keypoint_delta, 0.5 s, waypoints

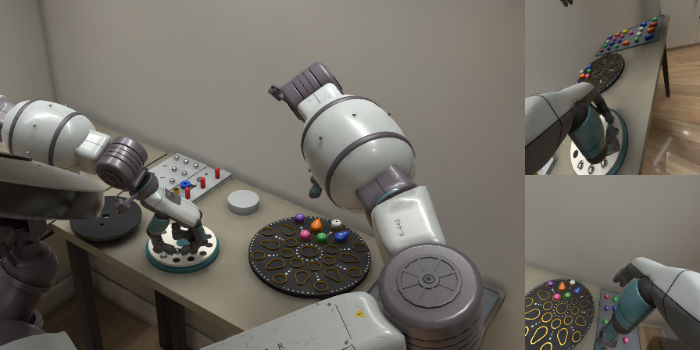R 173 683 1059, 0 100 0, 80 0 60, 119, tips 21 -14 152, 30 130 154, 6 130 155. L -169 919 1107, -7 100 -1, -98 -7 -16, 1, tips 24 -43 133, 27 -73 135, 9 -55 81. Camera 962, 1 54 84, 100 -2 0

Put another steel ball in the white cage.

R500500500 L501514502504500498495500496t500498499i501504499m500500500
